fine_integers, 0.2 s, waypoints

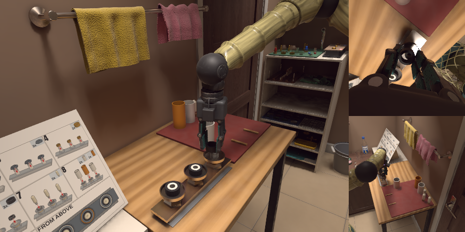R 691 -19 941, 0 0 -100, -99 -16 0, 37. Camera 444 556 1315, 50 -76 -41, -85 -53 -6
69100,-1902,94106,23916,-20314,12,3703

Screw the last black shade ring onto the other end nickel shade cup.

68375,-1844,93906,23877,-20413,-32,2599
